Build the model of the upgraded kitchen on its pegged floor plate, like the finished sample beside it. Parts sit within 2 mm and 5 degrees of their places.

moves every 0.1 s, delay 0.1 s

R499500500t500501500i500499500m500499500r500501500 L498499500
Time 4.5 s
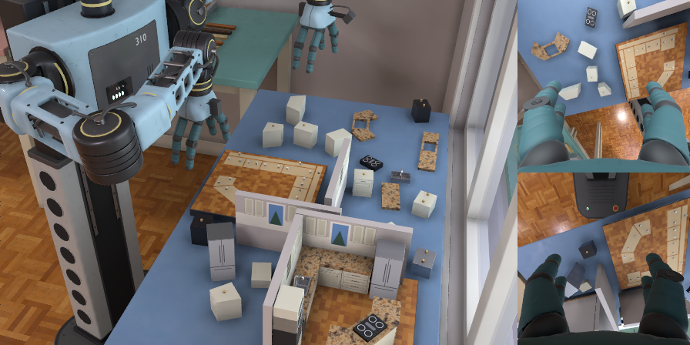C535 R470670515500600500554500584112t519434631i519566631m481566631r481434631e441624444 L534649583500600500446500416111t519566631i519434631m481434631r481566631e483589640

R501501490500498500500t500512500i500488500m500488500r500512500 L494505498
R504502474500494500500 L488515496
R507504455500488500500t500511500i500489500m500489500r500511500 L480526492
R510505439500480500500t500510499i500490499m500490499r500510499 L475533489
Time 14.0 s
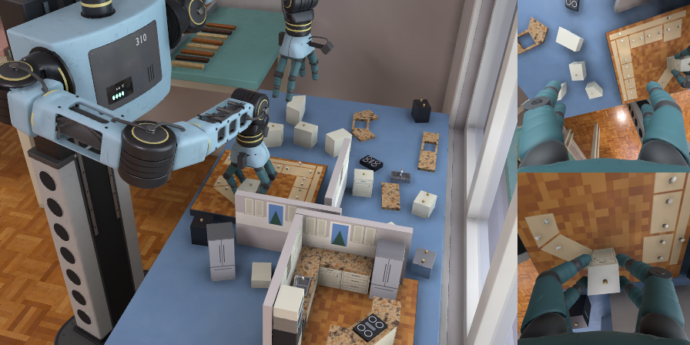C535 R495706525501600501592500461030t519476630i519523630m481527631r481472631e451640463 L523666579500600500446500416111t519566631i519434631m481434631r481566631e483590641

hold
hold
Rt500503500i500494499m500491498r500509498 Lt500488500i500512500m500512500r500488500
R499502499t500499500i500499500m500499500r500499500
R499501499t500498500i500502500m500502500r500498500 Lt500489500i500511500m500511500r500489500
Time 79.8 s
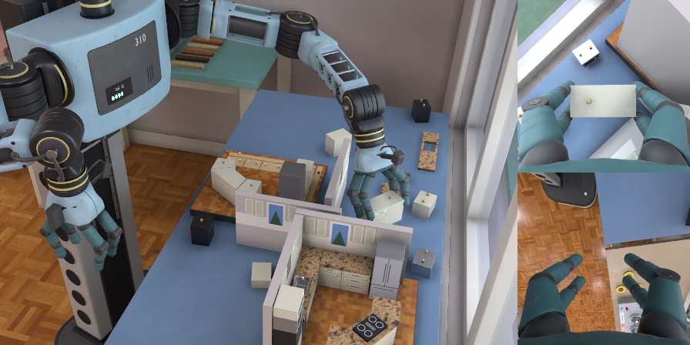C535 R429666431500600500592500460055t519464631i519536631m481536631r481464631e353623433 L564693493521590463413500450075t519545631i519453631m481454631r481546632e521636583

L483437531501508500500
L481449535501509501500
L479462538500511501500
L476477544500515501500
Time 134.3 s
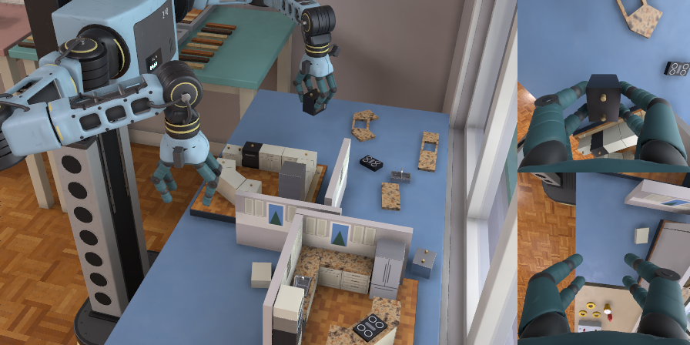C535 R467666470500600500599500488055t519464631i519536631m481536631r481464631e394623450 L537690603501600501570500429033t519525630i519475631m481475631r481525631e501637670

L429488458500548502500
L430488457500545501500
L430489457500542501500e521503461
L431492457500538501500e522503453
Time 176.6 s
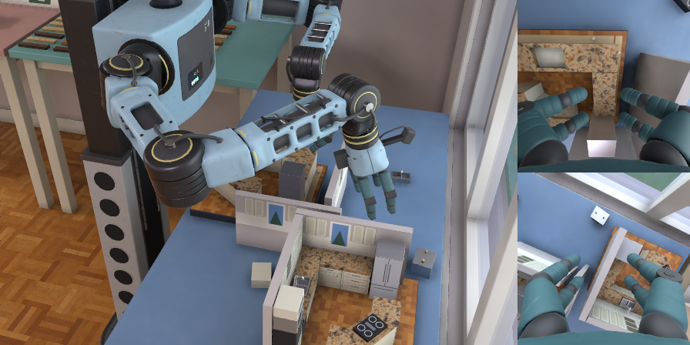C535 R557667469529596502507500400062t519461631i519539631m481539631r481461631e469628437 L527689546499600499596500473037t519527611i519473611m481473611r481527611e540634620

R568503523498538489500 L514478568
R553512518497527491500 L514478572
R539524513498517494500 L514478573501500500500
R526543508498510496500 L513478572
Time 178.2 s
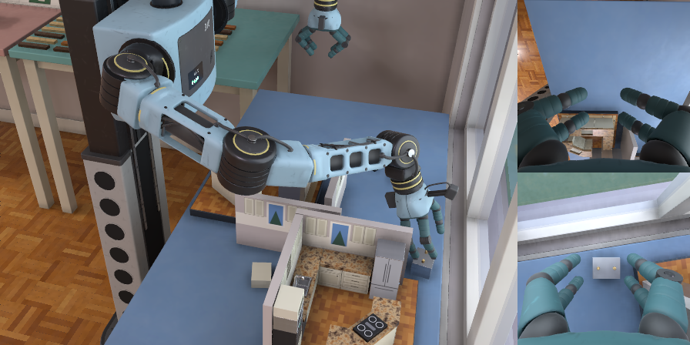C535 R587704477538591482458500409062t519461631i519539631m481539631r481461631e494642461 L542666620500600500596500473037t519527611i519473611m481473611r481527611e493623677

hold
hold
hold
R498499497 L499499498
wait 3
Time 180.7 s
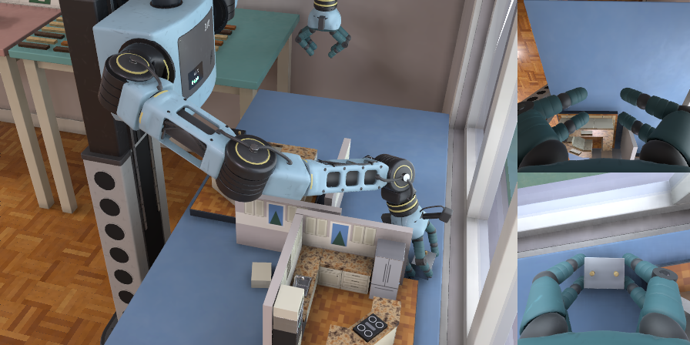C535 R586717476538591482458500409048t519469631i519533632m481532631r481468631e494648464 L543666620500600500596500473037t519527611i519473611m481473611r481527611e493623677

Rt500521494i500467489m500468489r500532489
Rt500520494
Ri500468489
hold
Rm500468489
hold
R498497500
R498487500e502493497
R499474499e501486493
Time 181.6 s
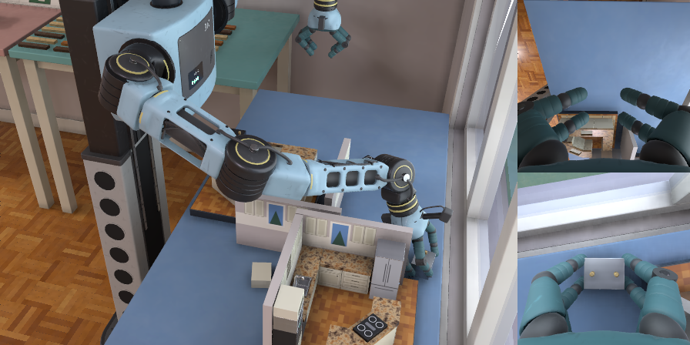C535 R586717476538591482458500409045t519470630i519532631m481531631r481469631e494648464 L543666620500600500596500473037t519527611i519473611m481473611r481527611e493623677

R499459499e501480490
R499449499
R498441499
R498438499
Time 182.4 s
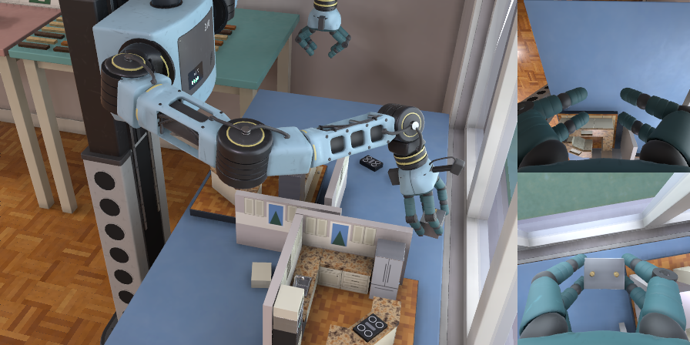C535 R586686476538591482458500409045t519470630i519532631m481531631r481469631e493635458 L542666620500600500596500473037t519527611i519473611m481473611r481527611e493623677

R499494499
hold
hold
hold
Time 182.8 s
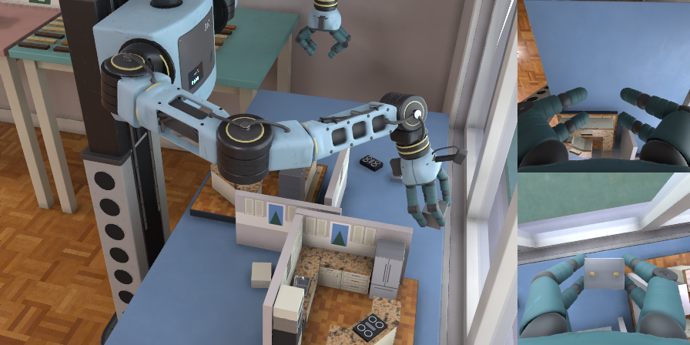C535 R586682476538591482458500409045t519470630i519532631m481531631r481469631e493634457 L543666620500600500596500473037t519527611i519473611m481473611r481527611e493623677

B496500500
B484500500
B468500500
B455500500
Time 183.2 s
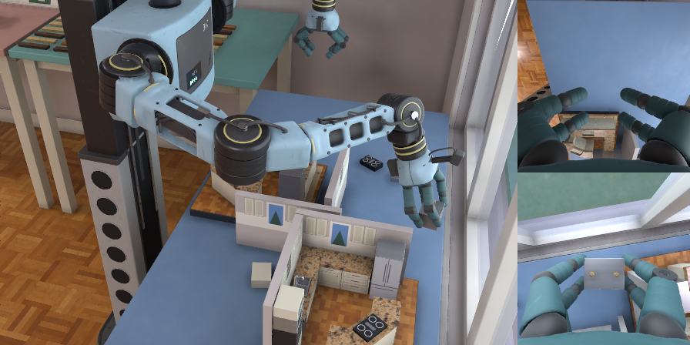C535 R583683477537591482457500409045t519470630i519532631m481531631r481469631e491634458 L540667620500600500596500473037t519527611i519473611m481473611r481527611e490623678

L492497501 B449500500
B450500500
B457500500
B470500500
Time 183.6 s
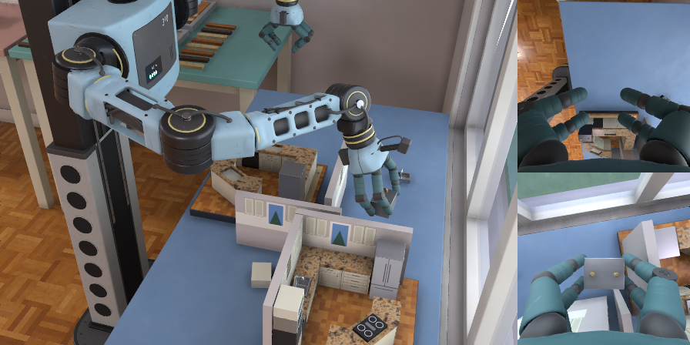C535 R560681484539590482457500409045t519470630i519532631m481531631r481469631e471633464 L516666627501600500596499473037t519527611i519473611m481473611r481527611e470623684

B487500500
hold
hold
R499488501 B499500500
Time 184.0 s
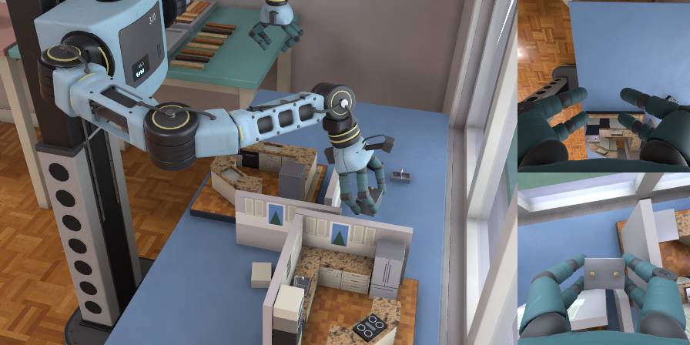C535 R556682485538591482458500409045t519470630i519532631m481531631r481469631e463634467 L513666628500600500596500473037t519527611i519473611m481473611r481527611e463623686

R491473507500498500500
R479465518500494499500
R471470529500489500500
R464483540500482500500
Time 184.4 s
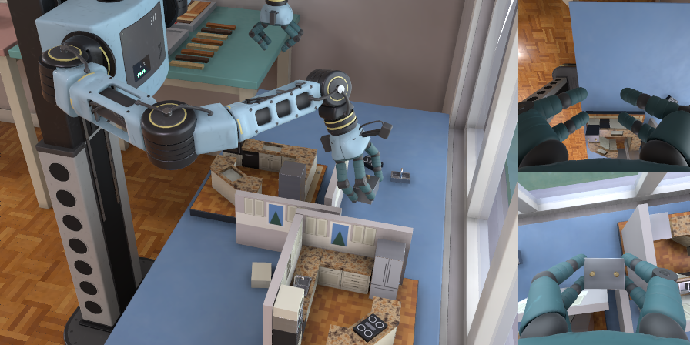C535 R553676487539591483460500409045t519470630i519532631m481531631r481469631e462631465 L512666629500600500596500473037t519527611i519473611m481473611r481527611e462623686

R457492549500475501500e485499483
R451498554500469501500e484502483
R447499557500464501500e486503486
R447500557501460501500e488505489
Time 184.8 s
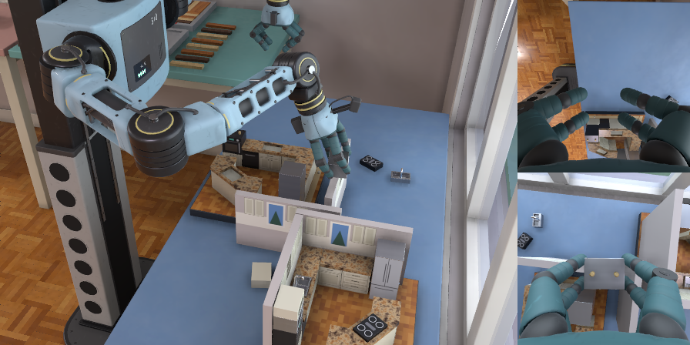C535 R541671503542590493484499401045t519470630i519532631m481531631r481469631e457631460 L512666629500600500596500473037t519527611i519473611m481473611r481527611e462623686

R448501557501458501500e491504492
R450502556501456501500e494505495
R450503556500455501500e499506500
R449503557501455501500e503506504
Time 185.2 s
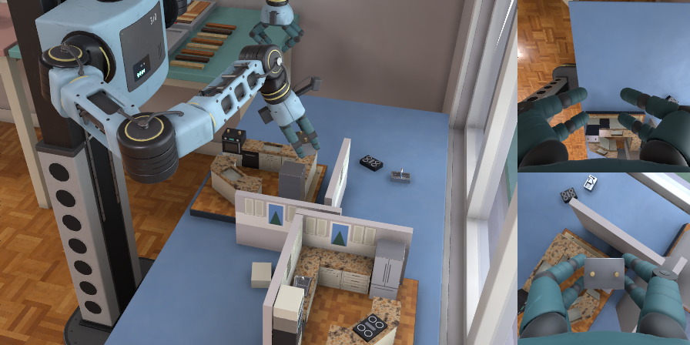C535 R522672525540591515537499407045t519470630i519532631m481531631r481469631e454632456 L512666629500600500596500473037t519527611i519473611m481473611r481527611e462623686

R449503557501456501500e508505509
R449505557501458501500e512506513
R450506557501460501500e516507518
R450507558501464501500e519508522
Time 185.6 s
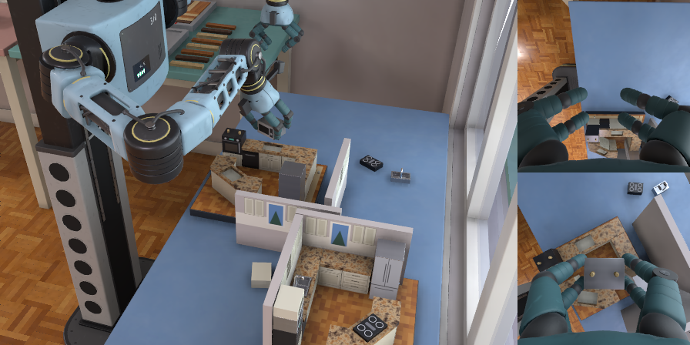C535 R505673544527591531577499436045t519470630i519532631m481531631r481469631e456634458 L512666629500600500596500473037t519527611i519473611m481473611r481527611e462623686

R451509556501468501500e521508527
R456517550500475500500
R463524540500482500500
R475528526501490500500
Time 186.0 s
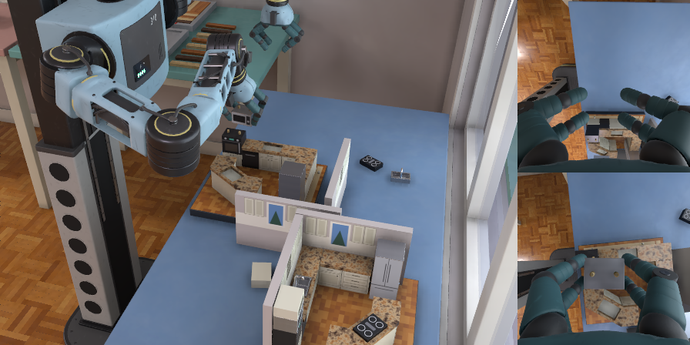C535 R490677563515591538594499466045t519470630i519532631m481531631r481469631e463636467 L512666629500600500596500473037t519527611i519473611m481473611r481527611e463623686

R485526514501495500500
R493518505
hold
R498503500
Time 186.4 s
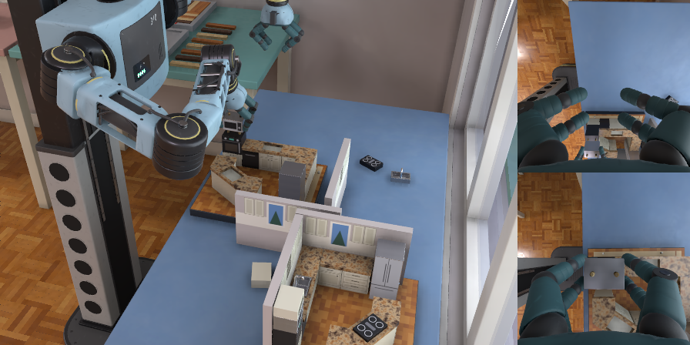C535 R485685568512591540596500472045t519470630i519532631m481531631r481469631e464641471 L512666629500600500596500473037t519527611i519473611m481473611r481527611e463623686

hold
Rt500519495i500467488m500468488
hold
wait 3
R497501501500498500500
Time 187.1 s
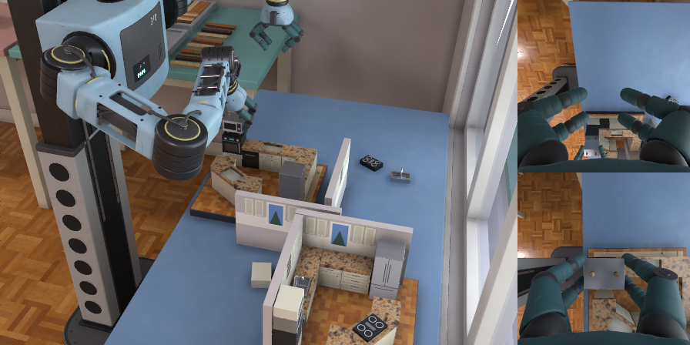C535 R485686568512591540596500472045t519470630i519532631m481531631r481469631e464642471 L512666629500600500596500473037t519527611i519473611m481473611r481527611e463623686

R495503502
R495505502500498500500
R497505501
R498505500
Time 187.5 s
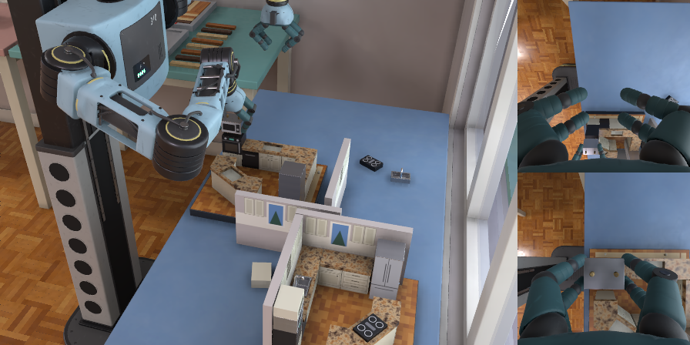C535 R484687569511591540597500474045t519470630i519532631m481531631r481469631e464642472 L512666629500600500596500473037t519527611i519473611m481473611r481527611e463623686

R499505499
R499506499
R499507499
hold
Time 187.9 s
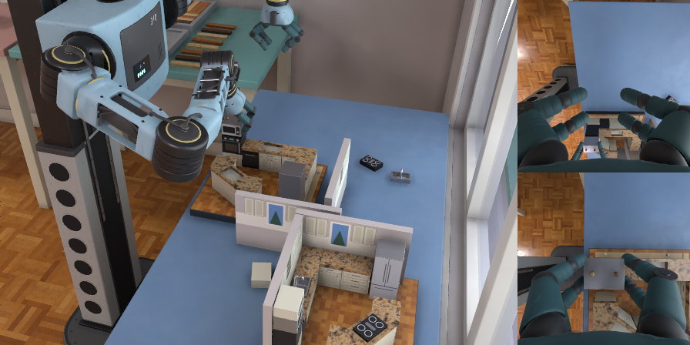C535 R484689569511591540597500474045t519470630i519532631m481531631r481469631e464643472 L512666629500600500596500473037t519527611i519473611m481473611r481527611e463623686

hold
R499501499
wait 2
Rt500510498i500483496m500483496r500516496
R499502499t500501500i500501500m500501500r500501500
Rt500498500i500502500m500502500r500498500
R499501499t500496500i500504500m500504500r500496500
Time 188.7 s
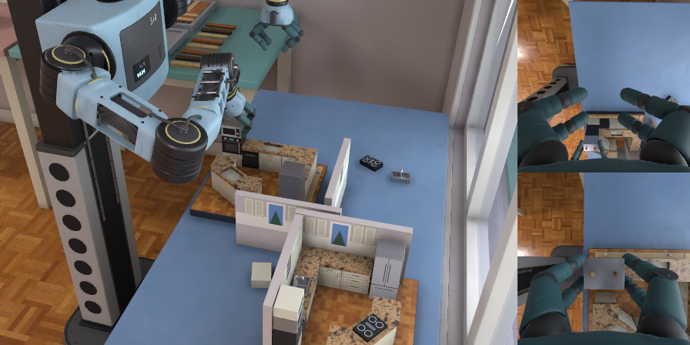C535 R484690569511591540597500474048t519469630i519533631m481532631r481468631e464644472 L512666629500600500596500473037t519527611i519473611m481473611r481527611e463623686

R499499500t500489500i500509500m500510500r500490500
R499494500t500480500i500518500m500518500r500481500
R499482500t500485500i500514500m500514500r500485500
R499469498500499500500t500492500i500508500r500491500
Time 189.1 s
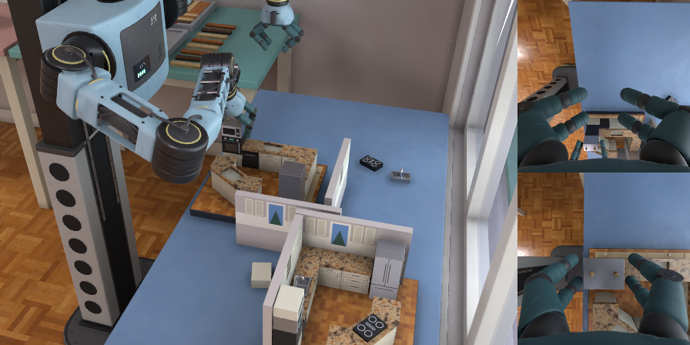C535 R484689569511591540597500474074t519455631i519545631m481544631r481456631e464644472 L512666629500600500596500473037t519527611i519473611m481473611r481527611e463623686

R499459491500496500500
R501457482499491500500m500501500
R504466466498480500500
R507478451496468500500
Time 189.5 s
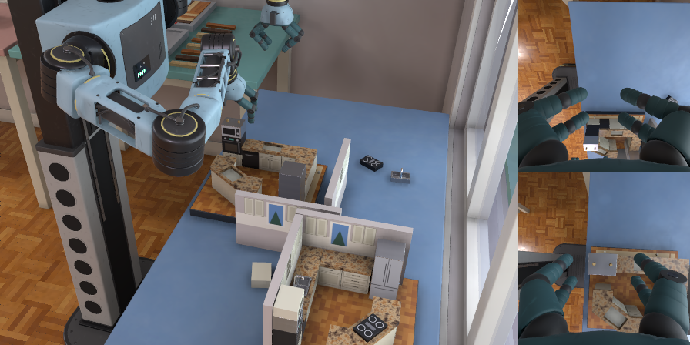C535 R484677565509591540598499481082t519451631i519549631m481549631r481451631e464639470 L512666629500600500596500473037t519527611i519473611m481473611r481527611e463623686

R508489443495457500500
R508496441494450500500e486492482
R508499444493446499500e492491489
R507500448493445497500
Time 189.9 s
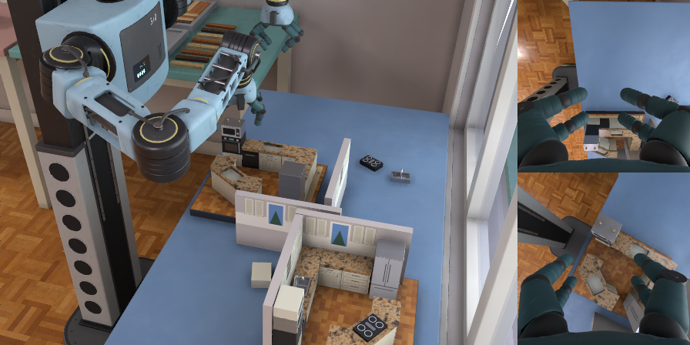C535 R487673547490593534596499529082t519451631i519549631m481549631r481451631e458635461 L512666628500600500596500473037t519527611i519473611m481473611r481527611e463623686

R506501451494444496500
R505501454494444495500
R505501455495445495500
R505501455495445494500e497490496
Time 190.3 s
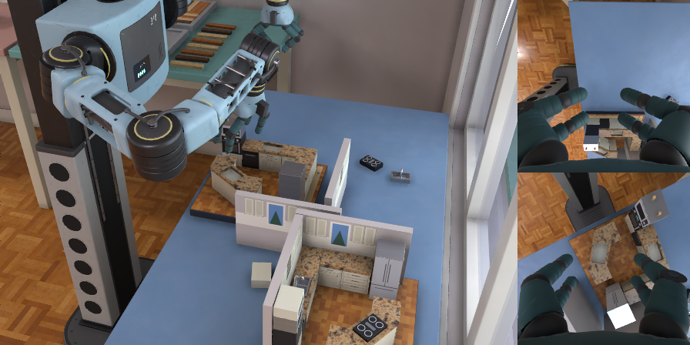C535 R489673530478596517559499581082t519451631i519549631m481549631r481451631e457633459 L512666629500600500596500473037t519527611i519473611m481473611r481527611e462623686

R505501456497445493500e491483489
R504501456498444493500e488483487
R504501455499445493500e484489485
R504500455500445493500e479494482
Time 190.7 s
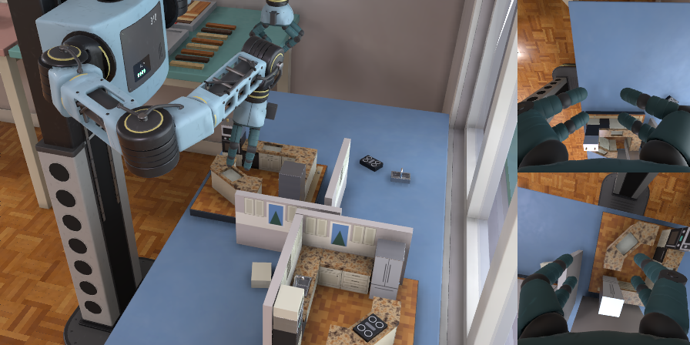C535 R491673515481598501499499600082t519451631i519549631m481549631r481451631e454629456 L512666629500600500596500473037t519527611i519473611m481473611r481527611e462623686

R504501454501445493500e474498480
R504501453502445493500e469498478
R504501451503445494500
R505501448504445494500
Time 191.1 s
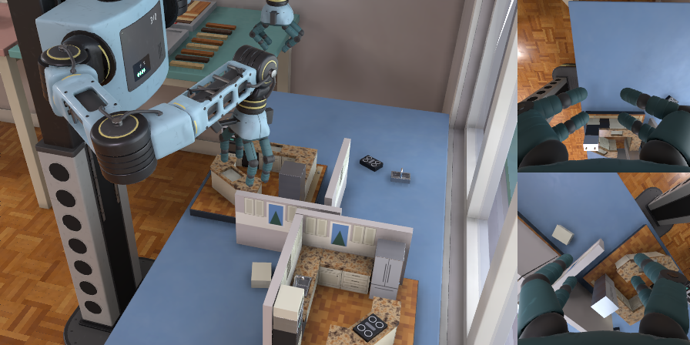C535 R493674500491599494439499579082t519451631i519549631m481549631r481451631e446628450 L512666629500600500596500473037t519527611i519473611m481473611r481527611e462623686

R506504443505446495500
R506508440505448496500
R505516444504457498500
R504526454503468499500
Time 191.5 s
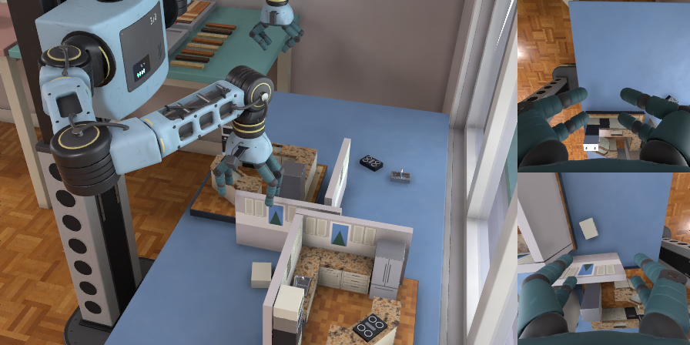C535 R495676481499600497404500529082t519451631i519549631m481549631r481451631e432628443 L512666629500600500596500473037t519527611i519473611m481473611r481527611e462623686

R503540469502481499500
R502553481501490499500
R500561490500495499500
R499562494500497499500
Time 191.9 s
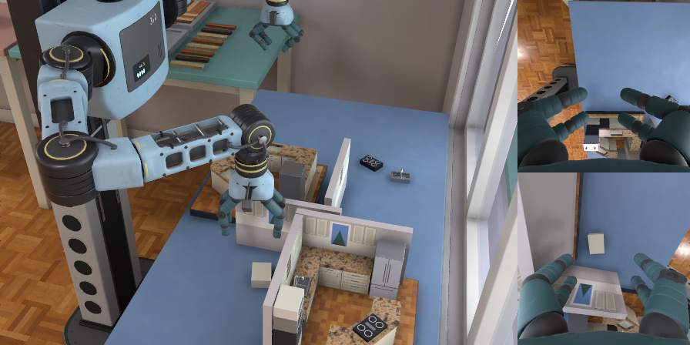C535 R497687471500600500400500507082t519451631i519549631m481549631r481451631e426631441 L512666628500600500596500473037t519527611i519473611m481473611r481527611e462623686

R499553497
R499540499500499500500
R499524501
hold
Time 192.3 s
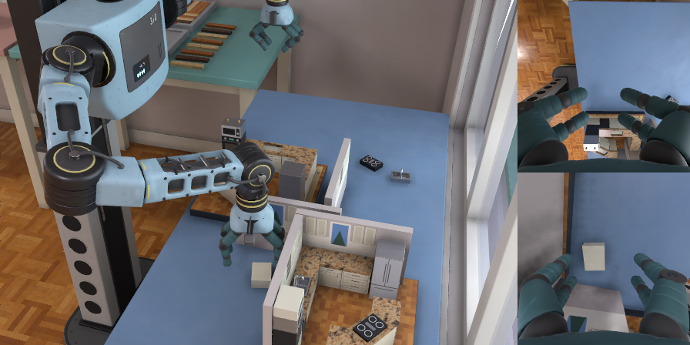C535 R497706469500600500400500504082t519451631i519549631m481549631r481451631e426637442 L512666628500600500596500473037t519527611i519473611m481473611r481527611e462623686

hold
hold
R499500500
hold
R499500500
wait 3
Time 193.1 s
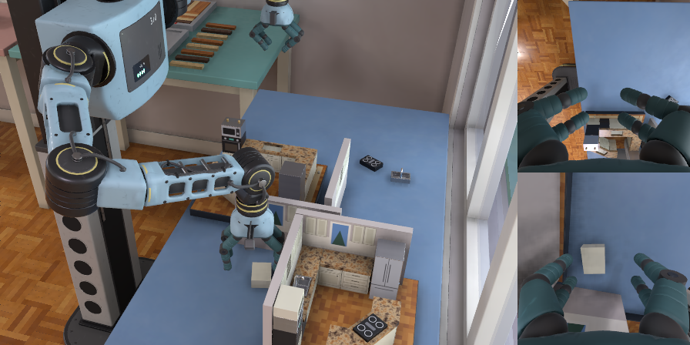C535 R497708469500600500400500504082t519451631i519549631m481549631r481451631e427638442 L512666628500600500596500473037t519527611i519473611m481473611r481527611e462623686

hold
hold
R500500501
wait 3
R499508500
R499516500
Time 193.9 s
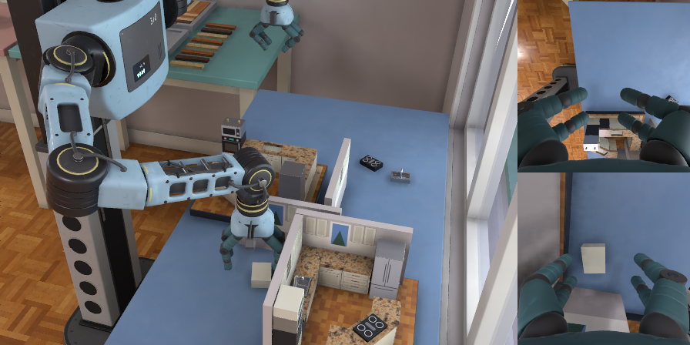C535 R497708469500600500400500504082t519451631i519549631m481549631r481451631e427638442 L512666628500600500596500473037t519527611i519473611m481473611r481527611e462623686

R499522500
R499522500
R500518500
R499514499
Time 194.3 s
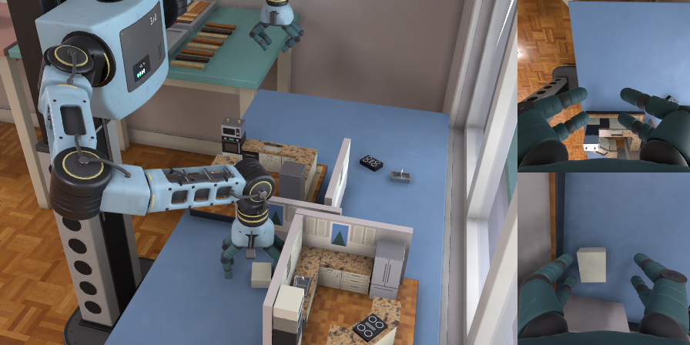C535 R497715469500600500400500504082t519451631i519549631m481549631r481451631e428640443 L512666628500600500596500473037t519527611i519473611m481473611r481527611e462623686

R499508500
R499504500
hold
hold
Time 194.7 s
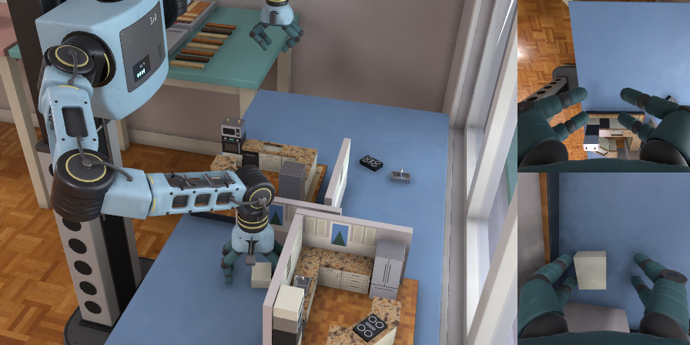C535 R497718469500600500400500504082t519451631i519549631m481549631r481451631e428642443 L512666628500600500596500473037t519527611i519473611m481473611r481527611e462623686

hold
R496499500
R493499500
R490499500
R490499501
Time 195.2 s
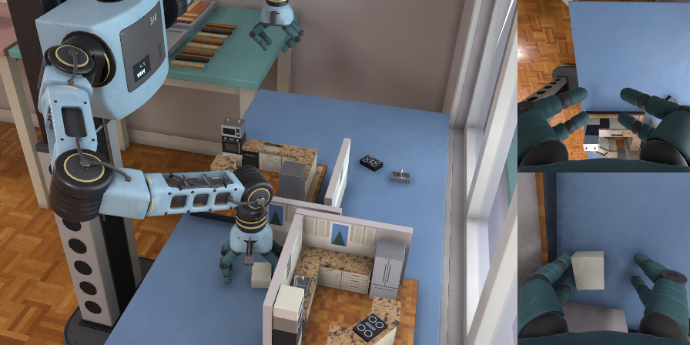C535 R496718469500600500400500504082t519451631i519549631m481549631r481451631e427641443 L512666628500600500596500473037t519527611i519473611m481473611r481527611e462623686

hold
R498497500
R500491500
R501484500
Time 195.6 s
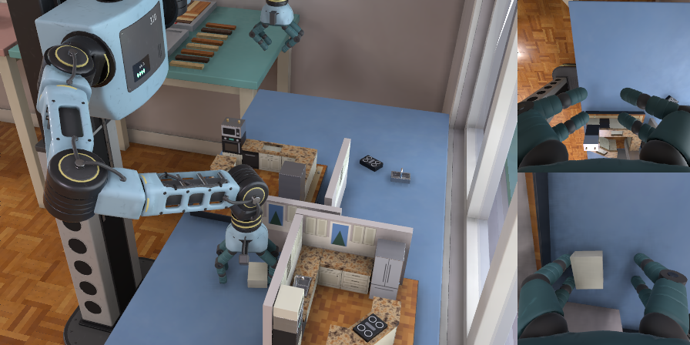C535 R494718469500600500400500504082t519451631i519549631m481549631r481451631e426641443 L512666628500600500596500473037t519527611i519473611m481473611r481527611e462623686

R500475500
R499469500
R499475500
R499486500
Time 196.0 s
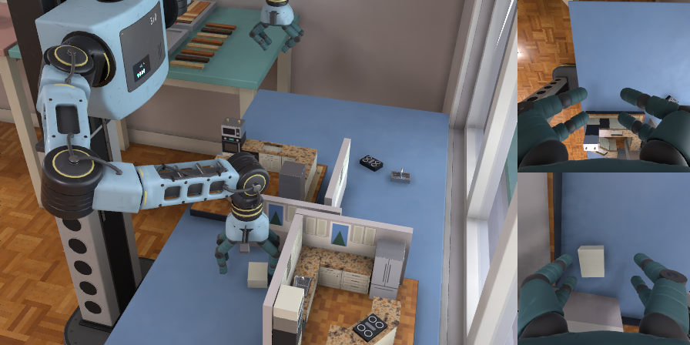C535 R494710469500600500400500504082t519451631i519549631m481549631r481451631e425639442 L512666628500600500596500473037t519527611i519473611m481473611r481527611e462623686

hold
hold
hold
hold
R500483500t500513500i500489500m500488500r500512500
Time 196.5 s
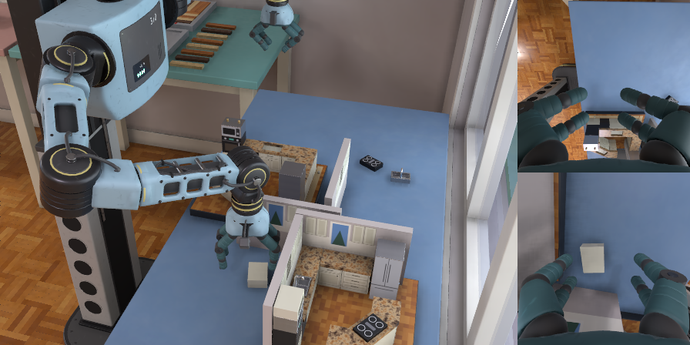C535 R494708469500600500400500504082t519451631i519549631m481549631r481451631e424638442 L512666628500600500596500473037t519527611i519473611m481473611r481527611e462623686

R502465501e501487498
R504450501t500513500i500489500m500488500r500512500
R506446501t500505500i500491500m500495500r500504500
R508455501t500504500i500496500m500495500r500505500
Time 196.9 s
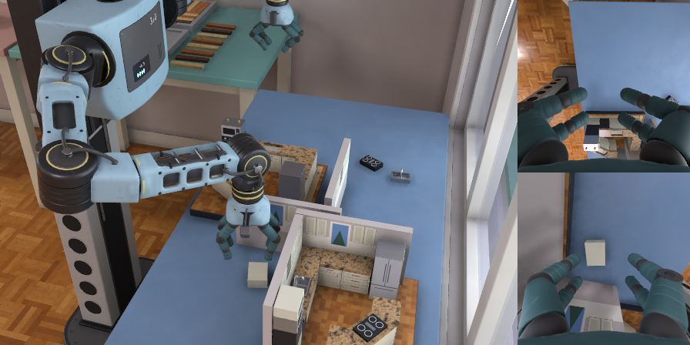C535 R495698469500600500400500504061t519463631i519540631m481539631r481461631e424635441 L512666628500600500596500473037t519527611i519473611m481473611r481527611e462623686

R508470501t500501500i500499500m500499500r500501500
R507495501t500505499i500494499m500492499r500508499
R505518501t500501500i500498500m500497500r500503500
R502539501t500505500i500492499m500493499r500507499
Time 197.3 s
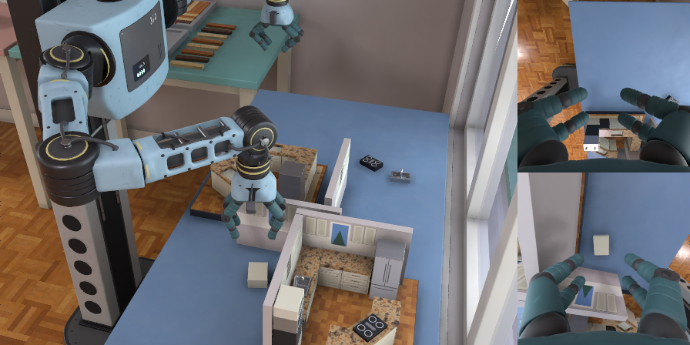C535 R498687470500600500400500504053t519466631i519535631m481535631r481465631e427632441 L512666629500600500596500473037t519527611i519473611m481473611r481527611e462623686

R500551500t500499501i500501500m500501500r500499500
R499549500i500501500m500501500r500499500
R499540500
R499524500
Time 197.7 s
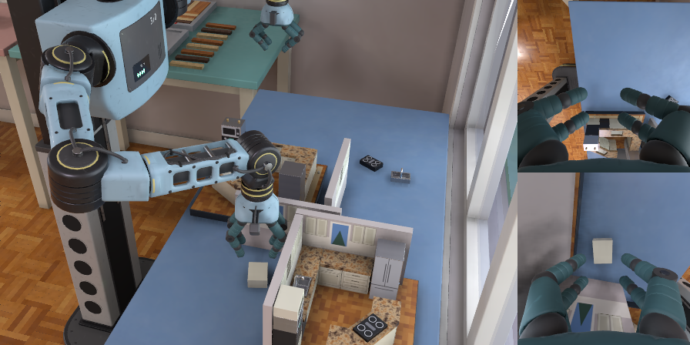C535 R499702470499600500400499504048t519468631i519532631m481532631r481468631e428637442 L512666628500600500596500473037t519527611i519473611m481473611r481527611e462623686

R498512500
hold
hold
hold
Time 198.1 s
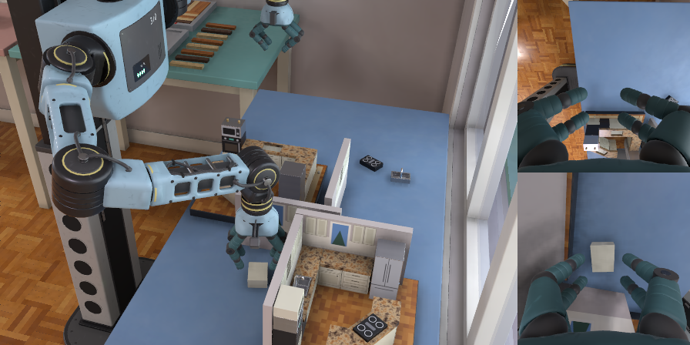C535 R499708470500600500400500504050t519467631i519533631m481533631r481467631e429639443 L512666628500600500596500473037t519527611i519473611m481473611r481527611e462623686

hold
hold
R500511500
R500522500
R500528500e505506503
